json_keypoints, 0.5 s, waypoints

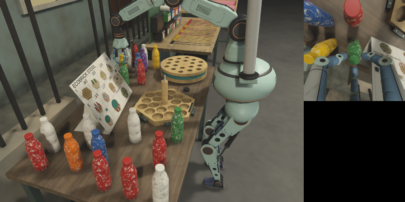R 647 68 185, 0 -1 -100, 0 100 -1, 41, tips 0 -29 147, 25 14 146, -24 14 147. Base. Camera 12 1261 724, 30 -79 -54, -94 -33 -4
{"arm": {"points": [647.5, 68.5, 304.7, 647.2, 37.1, 184.9, 647.1, 98.3, 184.5], "thumb": [0.0, -29.0, 146.6], "index": [24.8, 14.2, 146.3], "middle": [-24.4, 14.3, 146.7]}, "base": [0.0, 0.0, 0.000]}

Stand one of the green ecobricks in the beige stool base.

{"arm": {"points": [647.8, 68.3, 291.3, 647.7, 44.7, 171.4, 647.7, 90.5, 171.1], "thumb": [0.0, -22.8, 146.8], "index": [19.6, 11.6, 146.4], "middle": [-20.2, 12.0, 146.7]}, "base": [-0.2, 0.0, 0.000]}
